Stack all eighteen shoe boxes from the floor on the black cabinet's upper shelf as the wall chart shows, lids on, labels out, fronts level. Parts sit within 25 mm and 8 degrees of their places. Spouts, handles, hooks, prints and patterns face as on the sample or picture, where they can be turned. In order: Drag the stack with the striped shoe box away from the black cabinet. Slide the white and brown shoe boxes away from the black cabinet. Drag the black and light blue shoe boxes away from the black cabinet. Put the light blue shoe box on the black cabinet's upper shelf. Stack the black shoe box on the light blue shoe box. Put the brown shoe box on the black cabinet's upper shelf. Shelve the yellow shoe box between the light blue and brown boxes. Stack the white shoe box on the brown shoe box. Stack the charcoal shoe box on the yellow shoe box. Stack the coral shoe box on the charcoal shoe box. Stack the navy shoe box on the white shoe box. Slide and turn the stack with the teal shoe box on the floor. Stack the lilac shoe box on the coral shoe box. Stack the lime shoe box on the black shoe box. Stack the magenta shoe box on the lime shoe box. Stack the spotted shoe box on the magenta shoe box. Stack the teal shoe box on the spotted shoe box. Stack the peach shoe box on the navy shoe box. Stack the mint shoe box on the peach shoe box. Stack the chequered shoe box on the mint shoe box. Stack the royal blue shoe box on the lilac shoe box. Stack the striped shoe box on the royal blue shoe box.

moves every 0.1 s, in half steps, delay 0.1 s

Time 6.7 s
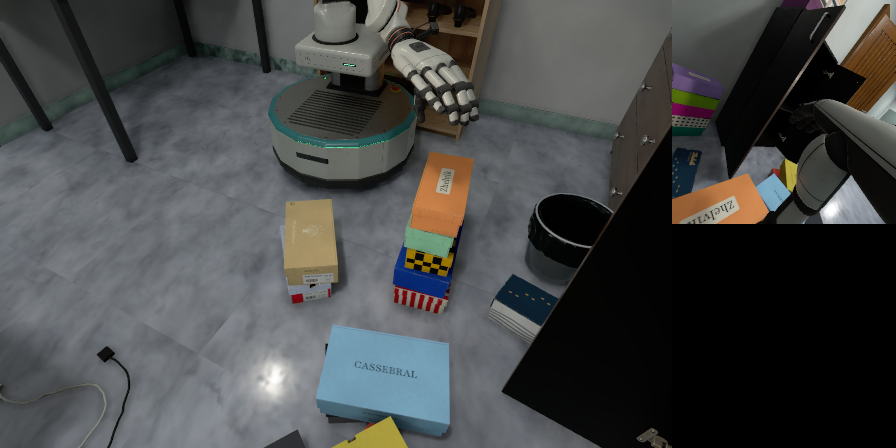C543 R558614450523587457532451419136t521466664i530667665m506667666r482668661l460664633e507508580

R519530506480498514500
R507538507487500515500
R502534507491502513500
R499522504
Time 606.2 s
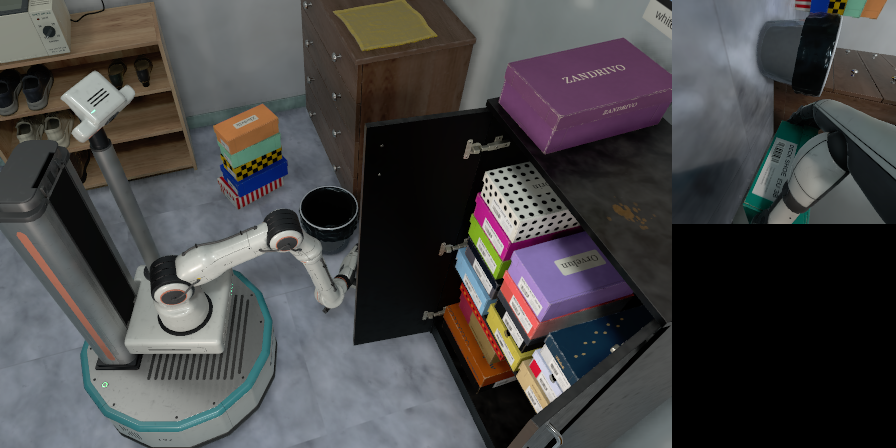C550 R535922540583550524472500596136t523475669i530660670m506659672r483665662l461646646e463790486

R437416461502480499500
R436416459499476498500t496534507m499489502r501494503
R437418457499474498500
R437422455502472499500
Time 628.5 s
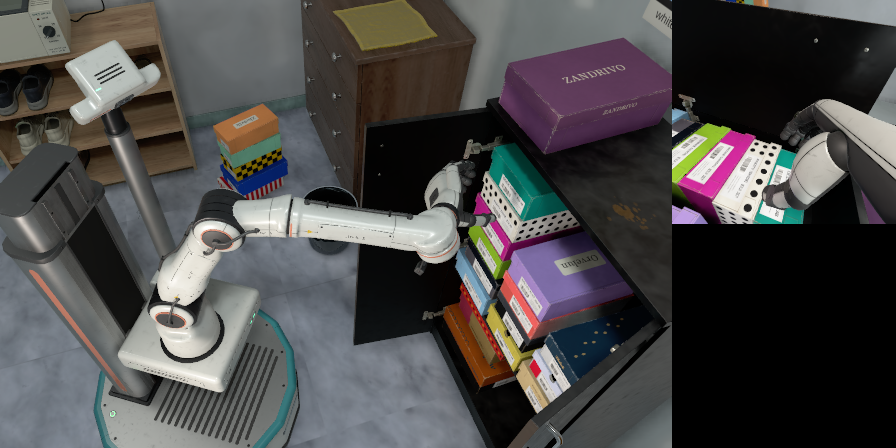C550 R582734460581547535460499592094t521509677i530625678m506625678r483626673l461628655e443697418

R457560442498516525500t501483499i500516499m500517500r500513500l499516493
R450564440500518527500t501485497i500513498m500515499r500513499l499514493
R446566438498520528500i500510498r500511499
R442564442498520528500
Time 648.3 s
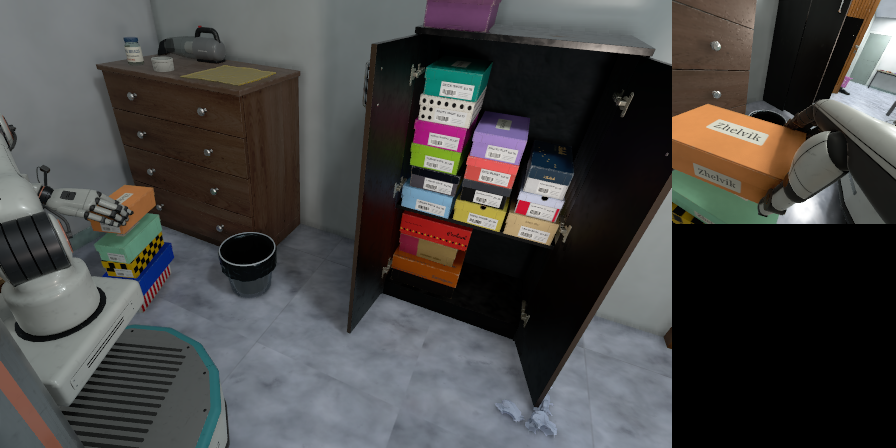C533 R299692547527588539596474493124t520496678i530647677m505636679r482636673l461638650e302579461

R584440477500508500500m502485499
R591440473502508499500t503532503m502484499r500499500
R590440471501508497500r500504500
R586440469499508498500
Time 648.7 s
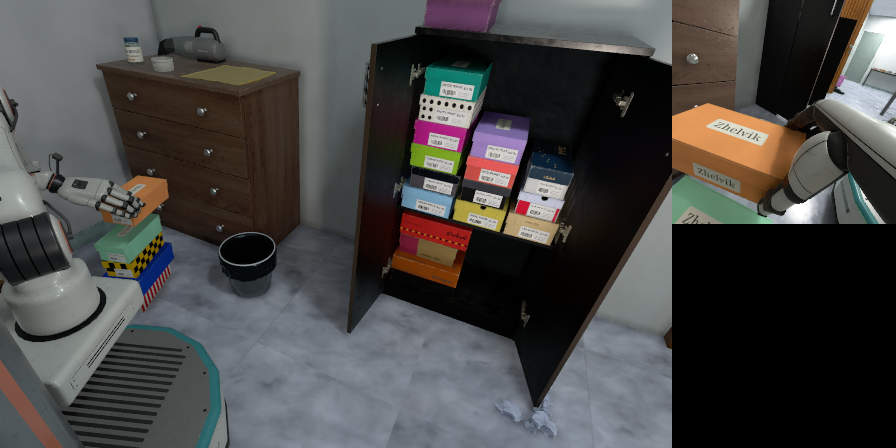C533 R316679543527588538596475489123t521495678i530646678m505635679r482635673l461638650e312563457

R588438465499508498500t502532504i498477505m501486500r500498500
R585440463501508497500
R583440459501508497500
R582440457501508497500t502531503i498474505m502484498r500501500
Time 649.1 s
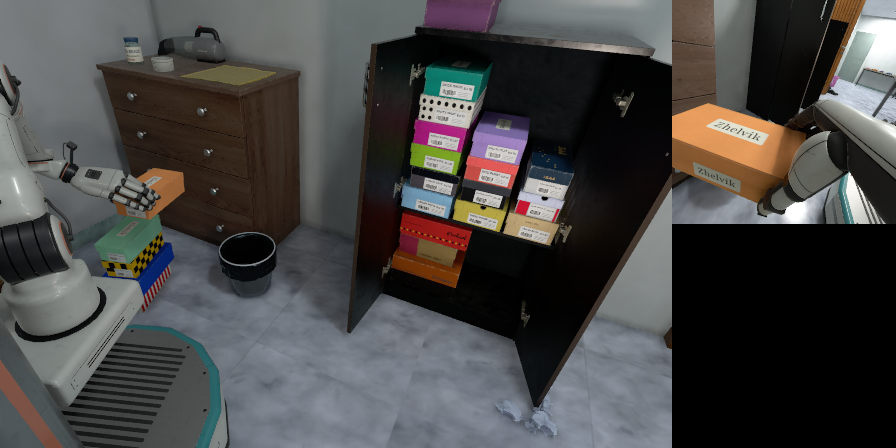C533 R335667535529588537596475485125t521495678i530648677m505636679r482636673l461638650e324548449

R581438456501510497500
R577438453499510498500m502483499r500499500
R578438450499508498500i498477504m501486499r500497500
R576438447501508497500
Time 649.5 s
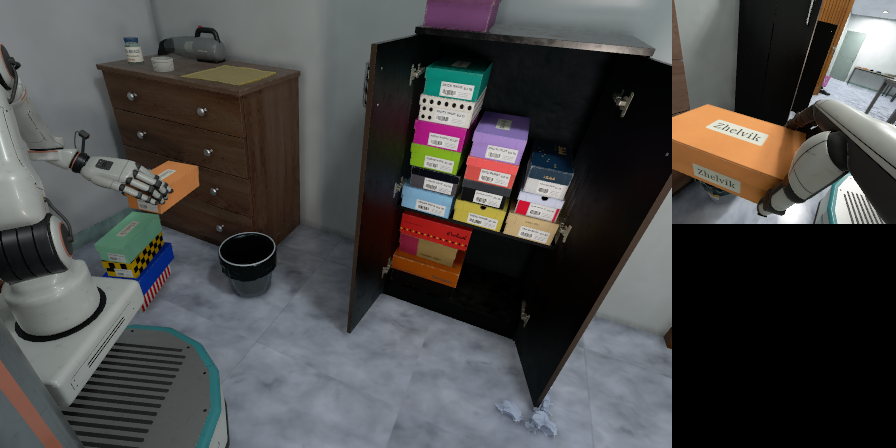C533 R352654526531588535595475480123t520495678i530645678m505635679r482636673l461638650e335537438

R570438446501508497500m501485499r500502500
R569436444501508497500
R570436441501510497500
R566436439499510498500i498478505m502486500r500496500
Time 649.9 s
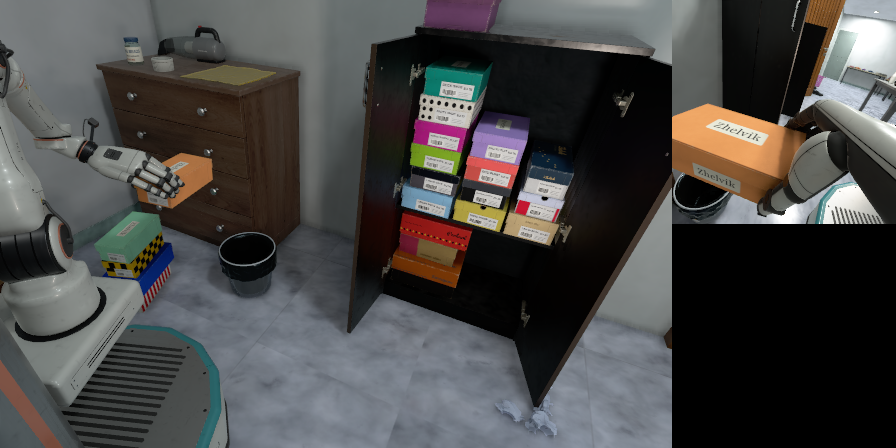C533 R368640514533588534594475476123t521495678i530645678m505635679r482637673l461638650e346529421

R563436438499508498500
R559440438501508497500r500499500
R550448443501508497500t501531503i498475505m501485499r500504500
R538458455
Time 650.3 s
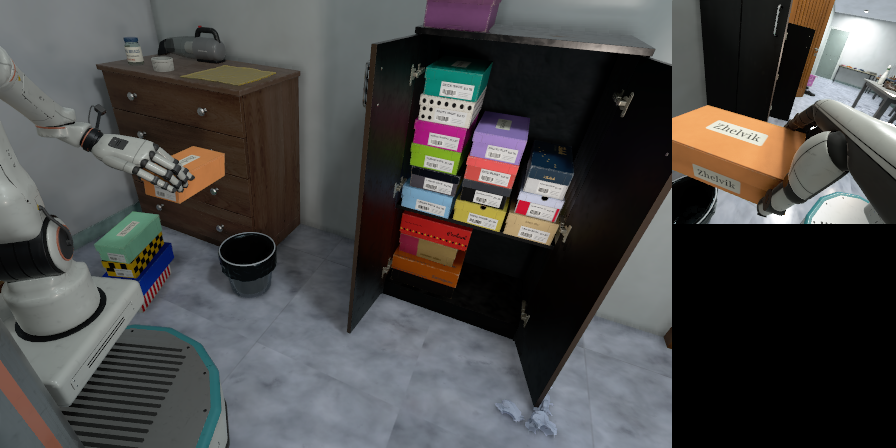C533 R382627500534588532592475471124t521495678i530646678m505635680r482635673l461638650e355526401

R527470466499506498500i498476505m502486499r500499500
R515484482t502531504r501495500
R506494494
Rr500502500
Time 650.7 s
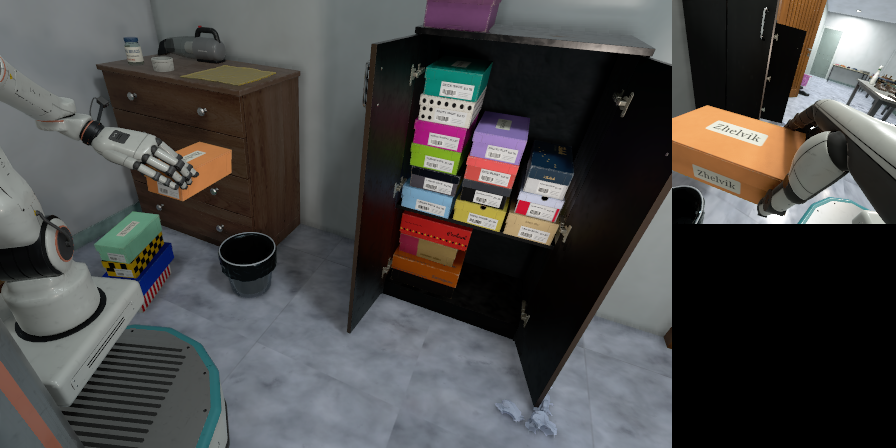C533 R388621492535588531591475468124t520495678i530646678m506635680r482635673l461638650e358526391

R498498501501500497500t502531504r499504500
R500498500
Rr500495500
hold
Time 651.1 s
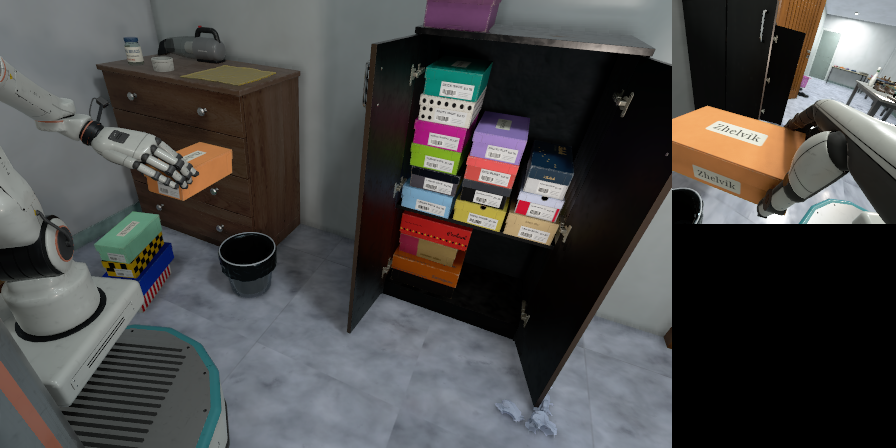C533 R388621492536588531591474468125t520494678i530646678m506635680r482638673l461638650e358526391

hold
R500500500m501485499r500504500
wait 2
Rr501495500
hold
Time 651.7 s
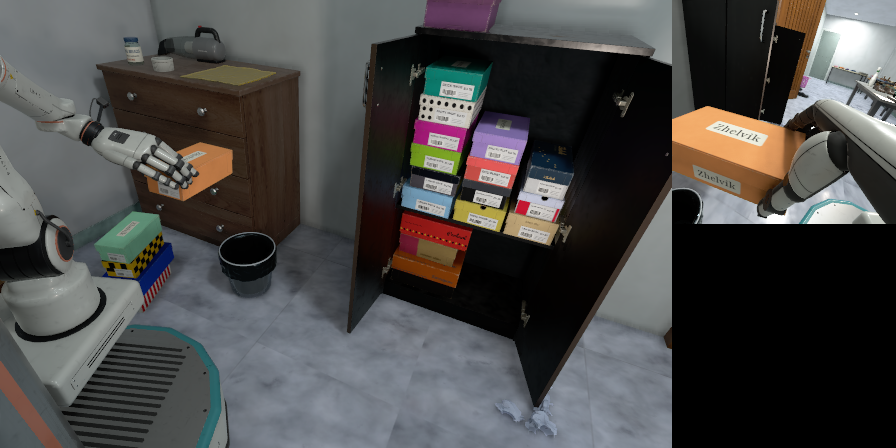C533 R388621493536588531591474468125t520494678i530646678m505635680r482638673l461638650e358526391

hold
Ri497475505r500504500 B500498499
B498492495
Rt503531504r499502500 B496482490
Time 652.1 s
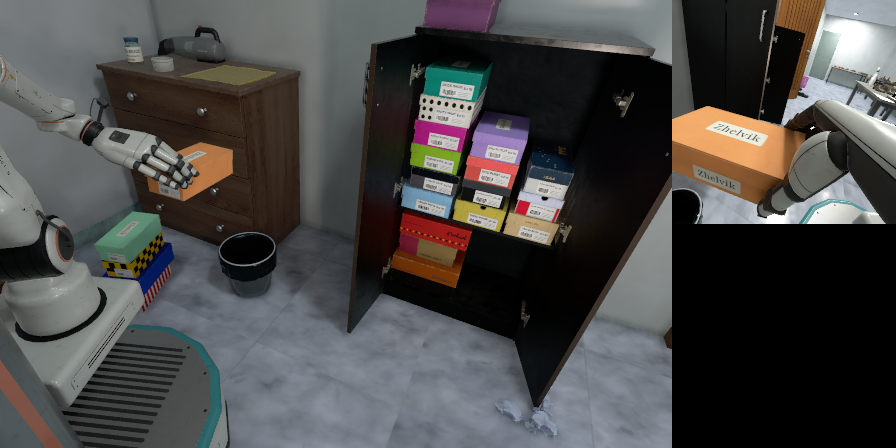C533 R389621492537588530591474467125t520494678i530646678m505635680r482637673l461638650e358526391

Ri498476505r500495500 B494471484
R504500500 B491461478
Rr500498500 B489454474
Rt502531504i498475505m502485499r500504500 B488448470
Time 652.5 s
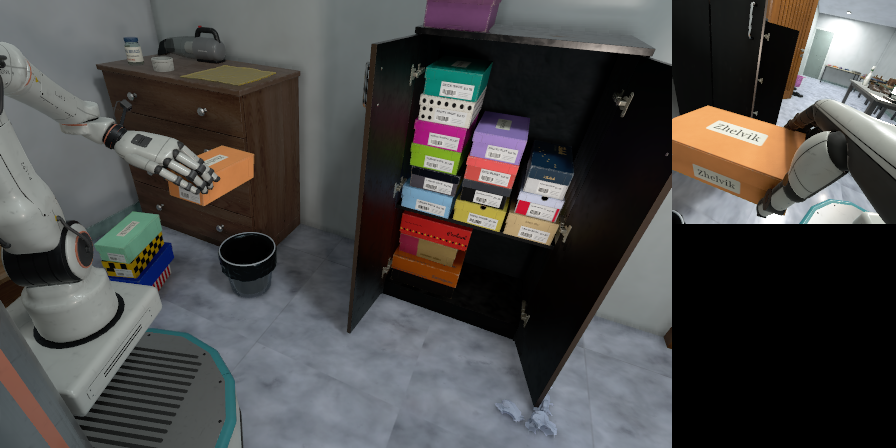C533 R408621486538588528589473462125t521494678i529646678m505635680r482635673l461638650e369526388

B486442466
Ri498476505r500501500 B485437464
Rt501531504r500495501 B484436463
B484434462
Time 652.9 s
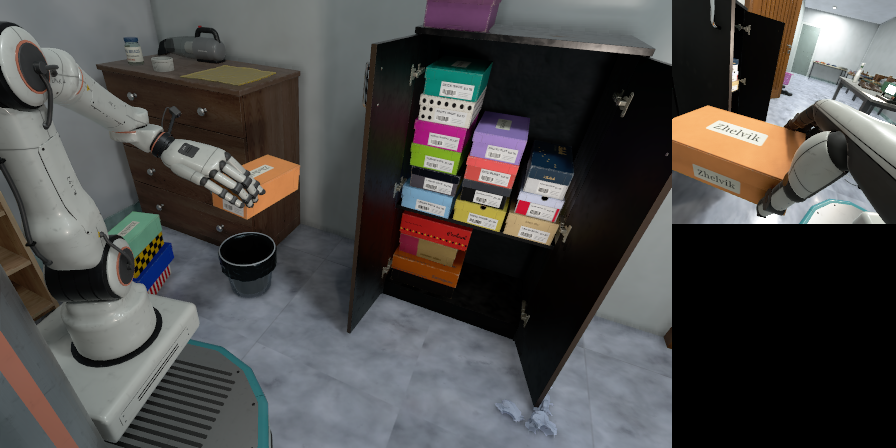C533 R443621471541588524584474453125t521494678i530646678m505635680r482637673l461638650e393526378

B484435462
Ri498475505r500500499 B485436463
B486441465
B487447469
